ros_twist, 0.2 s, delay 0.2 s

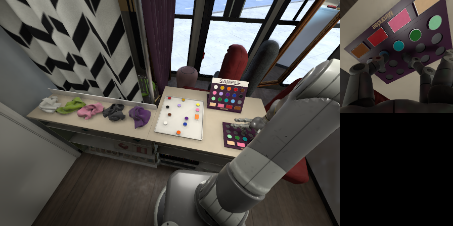R 457 -325 46, 3 4 -100, 67 74 5, 39, tips 0 -32 175, 30 123 159, 0 30 178, -30 124 157. Base. Camera 14 165 772, 62 6 -78, 10 -99 0

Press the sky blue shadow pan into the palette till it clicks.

twist: {linear: {x: 0.001, y: 0.003, z: 0.041}, angular: {x: 0.00, y: 0.00, z: 0.00}}
gripper: {position: 0.040}
thumb: {thumb_x: 0.000, thumb_y: 0.000, thumb_z: 0.000}
index: {index_x: 0.000, index_y: 0.000, index_z: 0.000}
middle: {middle_x: 0.000, middle_y: 0.000, middle_z: 0.000}
ring: {ring_x: 0.000, ring_y: 0.000, ring_z: 0.000}
cmd_vel: {linear: {x: 0.000, y: 0.000}, angular: {z: 0.00}}
